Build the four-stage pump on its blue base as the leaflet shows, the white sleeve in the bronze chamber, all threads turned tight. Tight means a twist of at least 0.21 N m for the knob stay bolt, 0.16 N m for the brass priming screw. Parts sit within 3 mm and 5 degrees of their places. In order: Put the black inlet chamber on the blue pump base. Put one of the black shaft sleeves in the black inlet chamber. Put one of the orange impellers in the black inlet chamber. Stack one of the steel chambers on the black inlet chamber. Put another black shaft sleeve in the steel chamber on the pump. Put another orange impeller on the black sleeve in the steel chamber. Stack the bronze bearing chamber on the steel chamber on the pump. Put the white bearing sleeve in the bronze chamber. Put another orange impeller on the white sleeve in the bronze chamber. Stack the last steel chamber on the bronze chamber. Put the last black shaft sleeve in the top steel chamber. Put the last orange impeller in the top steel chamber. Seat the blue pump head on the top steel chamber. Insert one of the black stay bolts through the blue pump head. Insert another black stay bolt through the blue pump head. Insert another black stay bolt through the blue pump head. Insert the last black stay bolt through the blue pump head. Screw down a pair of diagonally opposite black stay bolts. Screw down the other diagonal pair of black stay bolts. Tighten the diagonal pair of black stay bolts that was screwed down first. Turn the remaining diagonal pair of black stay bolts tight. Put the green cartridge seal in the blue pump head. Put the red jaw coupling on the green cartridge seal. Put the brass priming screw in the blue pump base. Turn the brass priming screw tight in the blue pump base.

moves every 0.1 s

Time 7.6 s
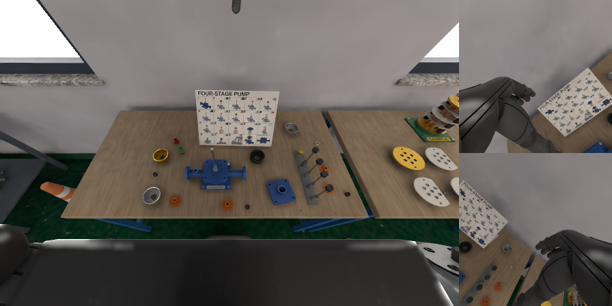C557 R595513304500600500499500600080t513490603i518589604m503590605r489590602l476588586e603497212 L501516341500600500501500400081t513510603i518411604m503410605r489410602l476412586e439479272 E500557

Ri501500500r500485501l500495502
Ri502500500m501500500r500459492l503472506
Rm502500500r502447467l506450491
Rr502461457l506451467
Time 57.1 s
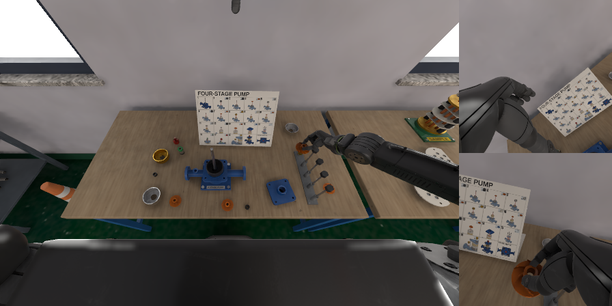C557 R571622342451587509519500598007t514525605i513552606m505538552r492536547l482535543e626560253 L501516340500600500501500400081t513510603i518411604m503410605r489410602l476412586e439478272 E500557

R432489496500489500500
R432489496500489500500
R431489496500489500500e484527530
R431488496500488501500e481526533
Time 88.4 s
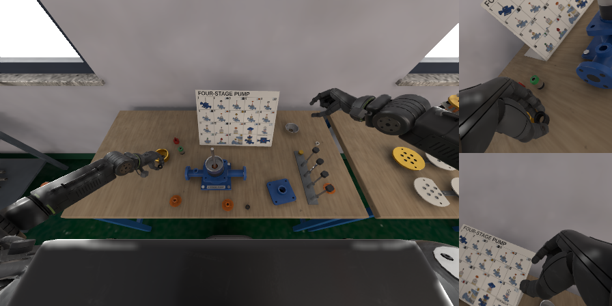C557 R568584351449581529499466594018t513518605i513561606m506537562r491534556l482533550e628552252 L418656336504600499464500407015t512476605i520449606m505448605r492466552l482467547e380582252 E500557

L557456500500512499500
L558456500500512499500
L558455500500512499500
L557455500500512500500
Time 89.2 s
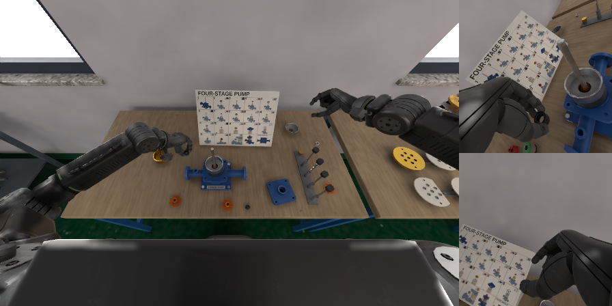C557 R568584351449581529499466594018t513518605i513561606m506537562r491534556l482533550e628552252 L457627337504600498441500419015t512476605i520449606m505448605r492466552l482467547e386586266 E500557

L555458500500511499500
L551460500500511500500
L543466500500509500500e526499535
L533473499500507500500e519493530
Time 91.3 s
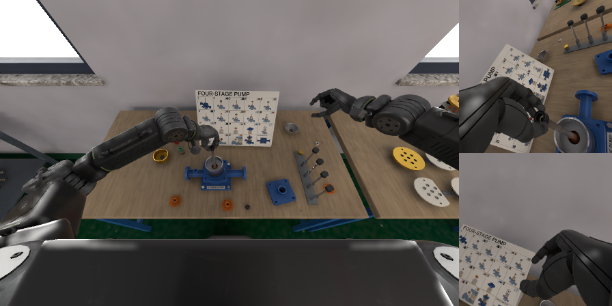C557 R568584351449581529499466594018t513518605i513561606m506537562r491534556l482533550e628552252 L482616334503600497431500428013t512474604i521449606m505448605r492465547l482465543e399586284 E500557

hold
hold
hold
hold
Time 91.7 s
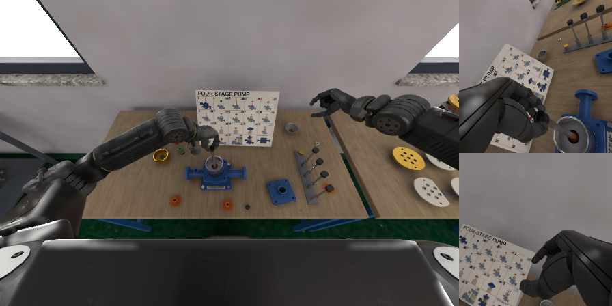C557 R568584351449581529499466594018t513518605i513561606m506537562r491534556l482533550e628552252 L482616334503600497431500428013t512474604i521449606m505448605r492464547l482465543e399586284 E500557

hold
L499507500499500498500
L499515500497500497500
L498523500493500493500
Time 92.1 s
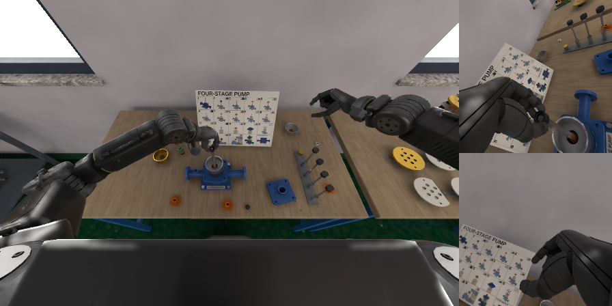C557 R568584351449581529499466594018t513518605i513561606m506537562r491534556l482533550e628552252 L482618334505600496431500428013t512474604i521449606m505448605r492464547l482465543e398587283 E500557

L498526501489500489500
L497528502487500486500
L497530502487500487500
L498536501491500491500
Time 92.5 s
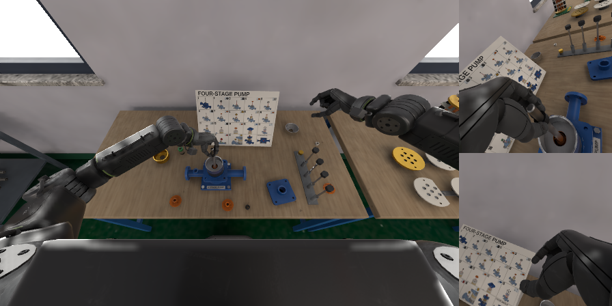C557 R568584351449581529499466594018t513518605i513561606m506537562r491534556l482533550e628552252 L481627334518597482430500428013t512474604i521449606m505449605r492464547l482465543e398590280 E500557

L499541500
L500545499
L499545499
L500538499
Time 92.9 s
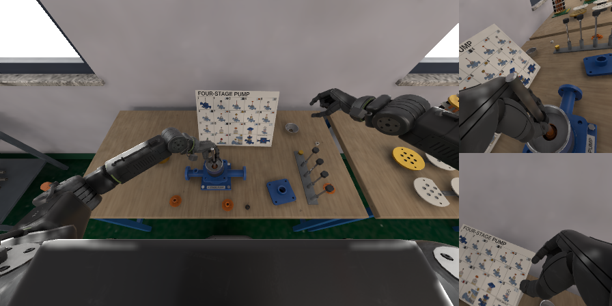C557 R568584351449581529499466594018t513518605i513561606m506537562r491534556l482533550e628552252 L481641334522595478430500428013t513475604i521449606m505449604r492464547l482465543e400595277 E500557

L500529499
L500520499
L500514499
L500508499
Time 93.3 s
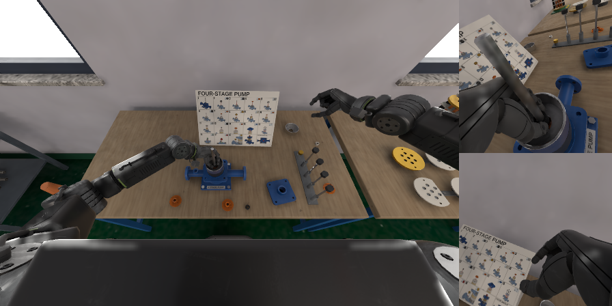C557 R568584351449581529499466594018t513518605i513561606m506537562r491534556l482533550e628552252 L481650334522595479430500428013t512474604i521449606m505449604r492464547l482465543e402598276 E500557

hold
Lt503487496i498508497r499499500
hold
hold
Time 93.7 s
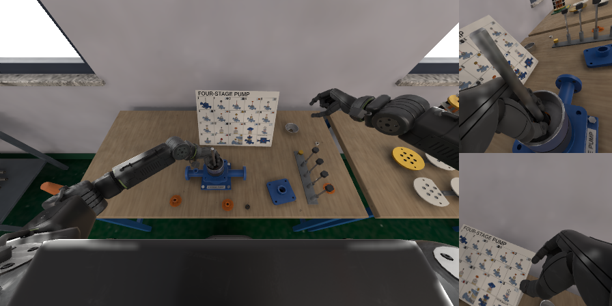C557 R568584352449581529499466594018t513518605i513561606m506537562r491534556l482533550e628552253 L481650334522595479430501428013t513475604i521450606m505449605r491464547l482465543e402598276 E500557

hold
hold
Re500506500 Le502501501
hold
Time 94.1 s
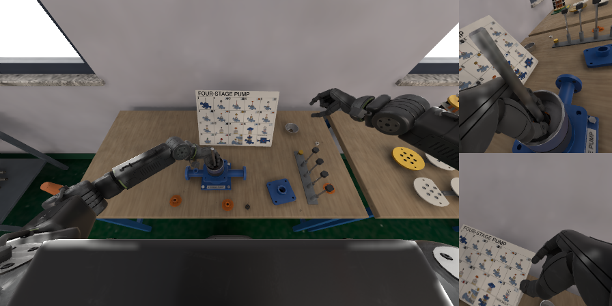C557 R568584352449581529499466594018t513518605i513561606m506537562r491534556l482533550e628552252 L481650334522595480430501428013t513475604i521450606m505449605r491464547l482465543e402598276 E500557

Re498513500
Re498516500
Re498521498
Re496526499
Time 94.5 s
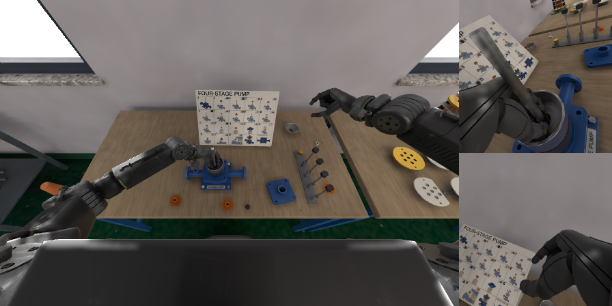C557 R568584352449581529499466594018t513518605i513561606m506537562r491534556l482533550e628557252 L481650334522595480430501428013t513475604i521450605m505449604r491464547l482465543e402598276 E500557

R499500499e493535500
Re489546500
Re484555501
R501500500e482551502
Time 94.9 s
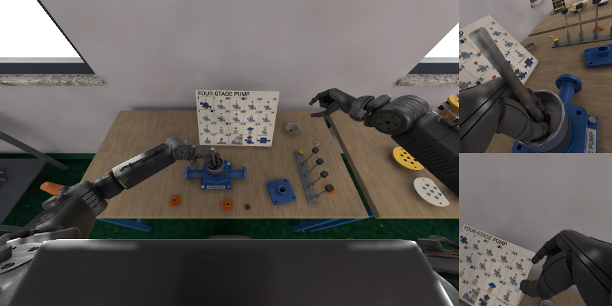C557 R567584352449581529499466594018t513518605i513561606m506537562r491534556l482533550e625570252 L481650334522595480430501428013t513475604i521450605m505449604r491464547l482465543e402598276 E500557

Re487534502
hold
hold
hold
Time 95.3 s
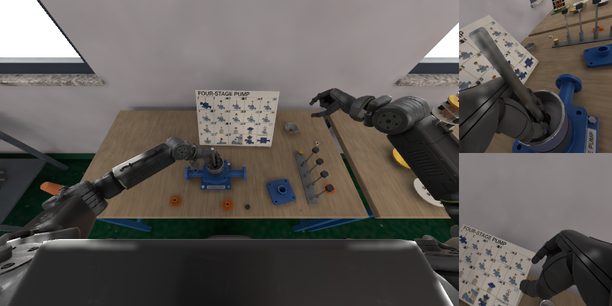C557 R568584352449581529499466594018t513518605i513561606m506537562r491534556l482533550e621579252 L481650334522595480430501428013t513475604i521450605m505449604r491464547l482465543e403598276 E500557

R506508495499500500500 Lt503488497i498507498m500503499
R513517491498500500500 L500501500t501495499i499503499m500501500
R522530486496500500500 L500500500t500501500i500499500m500499500
R529537483495500500500 L500497499
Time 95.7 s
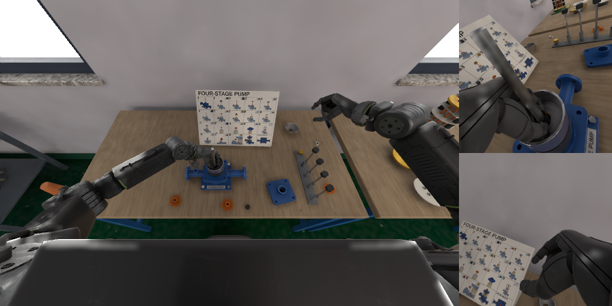C557 R571589349449582527499468595018t513518605i513561606m506537562r491534556l482533550e622578248 L481650334522595479430501428014t513476605i521449606m506449605r491464547l482465543e403598276 E500557

R533544481494500500500 L500488499t500502500i500498500m500497500
R536547479494500499500 L499477500t500502500i500498500m500496500
R536548478494500499500 L497465503t500504500i500495500m500495500
R536548477494500499500 L492457505500499499500t500501500m500498500r500500501l500501501
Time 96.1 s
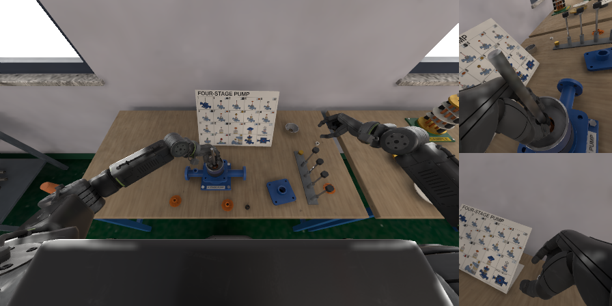C557 R583604343449583522499474596018t513518605i513561606m506537562r491534556l482533550e622579238 L481644334522595479430500428020t513478605i521446606m506445605r491464547l482465543e401596276 E500557

R536548477493500500500 L482450508501496498500t500506500i499492500m500493501r500500503l501502502
R536548477493500500500 L472446510502492496500t500510500i499489500m500488501r500501504l501502505e474474496
R536549477493500499500 L460447511504487494500t500515500i499485500m500483501r500502506l500501503
R536549477494500499500 L453449511506483492500t500518500i500483500m500482500
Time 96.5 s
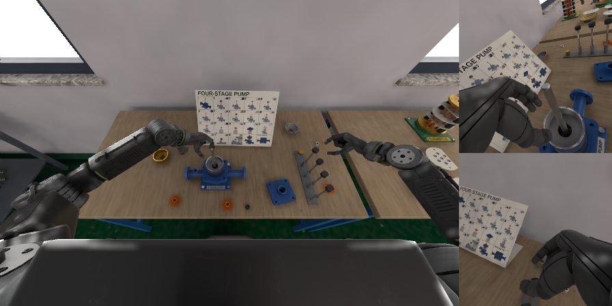C557 R595621336449585516499481598018t513518605i513561606m506537562r491534556l482533550e619584232 L473627338527595483436504423041t513487605i520434606m506434606r491465551l482467546e393588275 E500557

R536549477494500499500 L449451510507480490500t500519500i500482500m500482500r500500502l500500501
R536548477494500499500 L447452509507479490500t500518498i500483498m500482499r500500502
R537548478493500499500 L447452510507479490500l501500501
R537549478493500499500 L447453510507479490500i500494498l500500501
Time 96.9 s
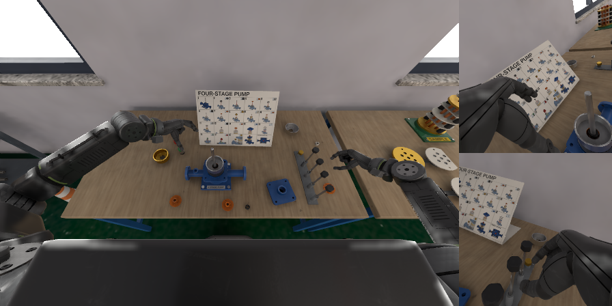C557 R608637329449586510498488599018t513518605i513561606m506537562r491534556l482533550e616590230 L457611342539592499457517411081t512508604i520413605m506412605r491466555l482467547e382578265 E500557

R537549479493500499500 L447453510507479490500r500501501l500500501
R536548479494500499500 L447453510507479490500l500500501
R535546479494501499500 L449454510507479490500l500500501
R533543480494501499500 L453457509507480491500l501500501
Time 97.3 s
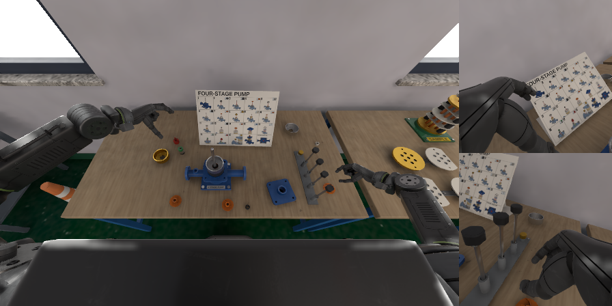C557 R620654322449586504498495600018t513518605i513561606m506537562r491534556l482533550e613595235 L440595346547587516482528406081t513511603i520411604m506410605r491466556l482467548e374565254 E500557

R527536483495500499500 L461464507506484493500
R521527488496500499500 L469472505505487494500l501500501
R513516493 L481483503
hold
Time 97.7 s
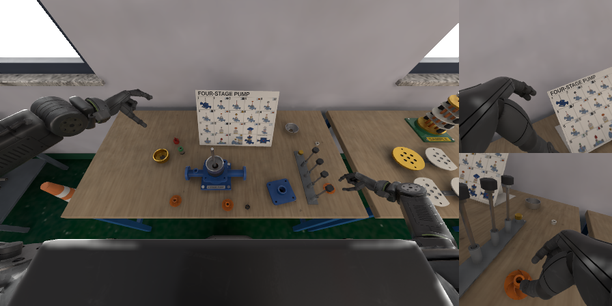C557 R628664317449586500499499600018t513518605i513561606m506537562r491534556l482533550e611597242 L429585349550582529500534406081t513511603i520411604m506410605r491466556l482467549e371555248 E500557

hold
R500500499
hold
hold
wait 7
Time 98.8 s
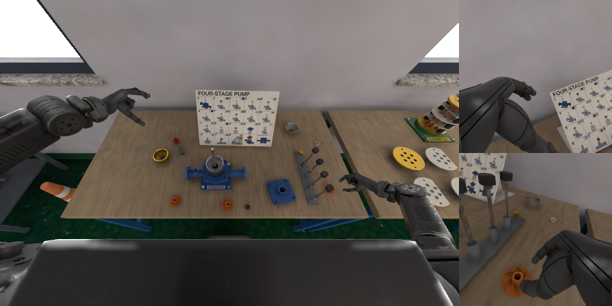C557 R629665317450587499499500600018t513518605i513561606m506537562r491534556l482533550e611597242 L428584349550581530501534406081t513511603i520411604m506410605r491466556l482467550e371555248 E500557

R496510503
R491521506
R487529507
R485529505
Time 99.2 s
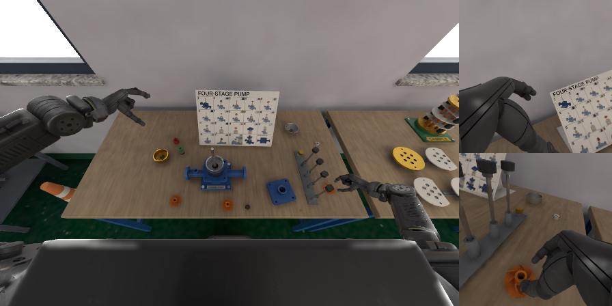C557 R626671319450586499499500600018t513518605i513561606m506537562r491534556l482533550e608600246 L428584349550581530501534406081t513511603i520411604m506410605r491466556l482467550e371555248 E500557

R486525502
R489519500
R494511499
R497505499500500500500
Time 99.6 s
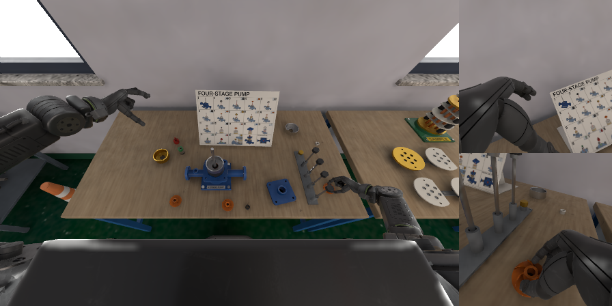C557 R623678319450587499499500600018t513518605i513561606m506537562r491534556l482533550e605603250 L428584349550581530501534406081t513511603i520411604m506410605r491466556l482467550e371555248 E500557

R499501499
Rt500503500i500496500
Rt500505500i500494500
Ri500494500
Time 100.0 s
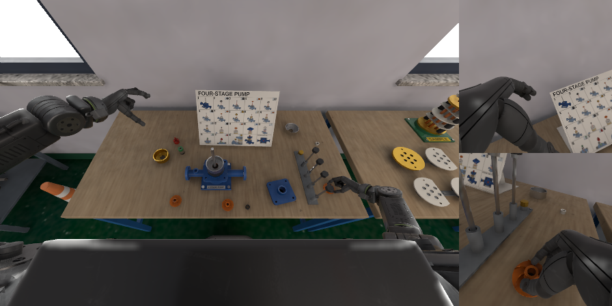C557 R623678319450587499499500600013t513521605i513557606m506537562r491534556l482533550e605603250 L428584349550581530501534406081t513511603i520411604m506410605r491466556l482467550e371555248 E500557

Rt499505500i500493500
Rt499505500i500493500
Ri500493500
Rt500500499i501491499
